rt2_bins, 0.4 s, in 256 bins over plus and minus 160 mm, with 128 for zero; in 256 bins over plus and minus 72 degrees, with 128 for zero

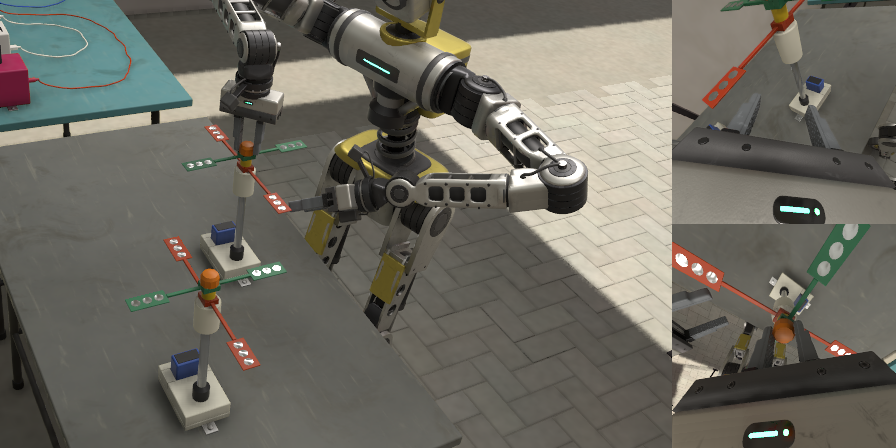R 444 -29 319, 0 0 -100, 50 -87 0, 28. L 406 100 233, 45 -77 -46, -85 -20 -48, 62. Base. Camera 1427 948 1177, -65 -48 -59, -67 72 15

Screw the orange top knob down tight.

0 128 127 128 129 128 76 255 136 99 125 102 140 135 110 128 128 128
